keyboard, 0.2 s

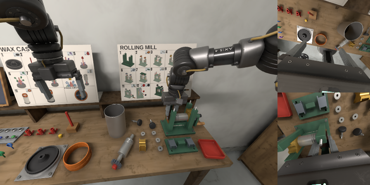R 171 377 412, 0 100 0, -100 0 -10, 30. L -268 205 322, 0 100 0, 100 0 10, 110. Base. Camera 498, 0 52 85, 100 0 0

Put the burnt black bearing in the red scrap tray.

R> r20 x30
